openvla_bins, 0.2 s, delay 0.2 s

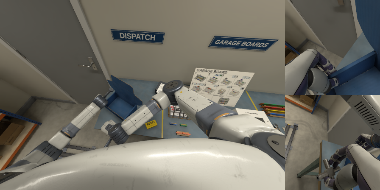R -200 241 607, 0 54 84, -84 -45 29, 30, tips 15 24 124, 23 69 125, 7 69 125, -10 42 56, -22 42 51. L -305 54 790, 13 39 91, 79 51 -33, 5, tips 15 -35 125, 20 -54 126, 5 -55 125, -13 -53 122, -28 -50 110. Base. Head -8 57. Camera 760, 0 -55 -84

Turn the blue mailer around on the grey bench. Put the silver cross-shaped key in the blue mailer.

128 128 128 128 128 128 39 128 128 128 128 128 128 128 128 128 128 128 128 128 128 128 128 128 128 129 128 128 0 128 128 128 128 128 128 128 128 128 128 128 128 128 128 128 128 128 128 128 128
